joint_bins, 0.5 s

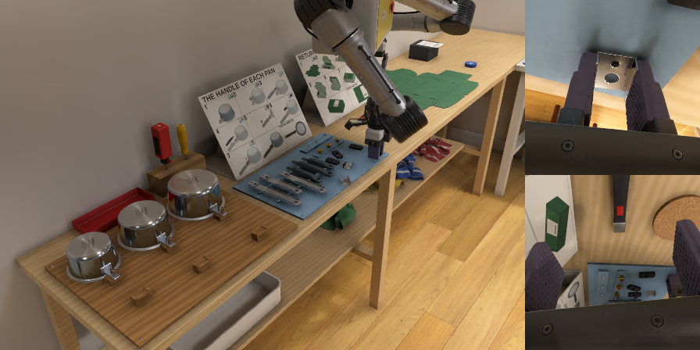R joints -66 18 46 133 57 -84 -105, 29 -464 182, 1 14 -99, -100 6 0, 94. L joints -40 0 -63 95 -36 -77 56, -77 -87 11, 0 0 -100, -17 -99 0, 28. Torso joints 592. Base. Camera -321 1497 865, 34 -79 -51, -93 -37 -4

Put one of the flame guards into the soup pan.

128 128 128 128 128 128 128 255 124 145 130 179 136 100 106 0 128 128 128 128
